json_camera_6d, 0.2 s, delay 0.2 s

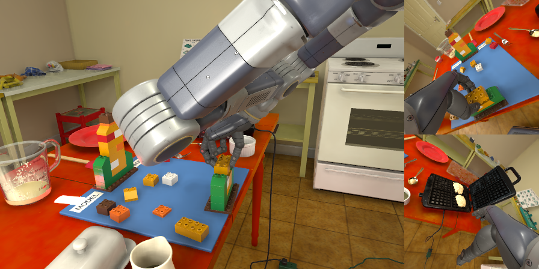R 360 -235 1089, 2 93 36, -78 -21 59, 96, tips 15 -12 123, 21 106 124, 4 106 125, -13 107 122, -28 104 102. L 50 66 689, 2 93 35, 97 8 -25, 25, tips 17 -26 124, 25 -66 125, 8 -67 125, -10 -43 56, -22 -42 50. Base. Camera 414, -2 -93 -35
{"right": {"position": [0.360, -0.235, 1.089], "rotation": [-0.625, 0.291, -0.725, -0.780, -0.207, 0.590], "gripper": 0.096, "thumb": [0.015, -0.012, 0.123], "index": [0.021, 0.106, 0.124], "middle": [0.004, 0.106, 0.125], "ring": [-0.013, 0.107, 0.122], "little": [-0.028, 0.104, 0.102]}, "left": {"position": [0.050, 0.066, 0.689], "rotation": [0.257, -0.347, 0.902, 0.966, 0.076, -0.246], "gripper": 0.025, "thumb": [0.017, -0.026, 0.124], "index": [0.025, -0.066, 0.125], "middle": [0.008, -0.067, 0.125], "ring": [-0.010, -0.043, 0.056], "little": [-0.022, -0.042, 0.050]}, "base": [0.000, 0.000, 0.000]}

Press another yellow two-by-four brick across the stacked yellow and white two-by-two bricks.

{"right": {"position": [0.360, -0.235, 1.089], "rotation": [-0.625, 0.290, -0.725, -0.781, -0.207, 0.590], "gripper": 0.096, "thumb": [0.015, -0.012, 0.123], "index": [0.021, 0.106, 0.124], "middle": [0.004, 0.106, 0.125], "ring": [-0.013, 0.107, 0.122], "little": [-0.028, 0.104, 0.102]}, "left": {"position": [0.051, 0.070, 0.690], "rotation": [0.268, -0.341, 0.901, 0.963, 0.072, -0.259], "gripper": 0.010, "thumb": [0.022, -0.068, 0.104], "index": [0.021, -0.045, 0.117], "middle": [0.006, -0.045, 0.115], "ring": [-0.010, -0.043, 0.056], "little": [-0.021, -0.041, 0.051]}, "base": [0.000, 0.000, 0.000]}
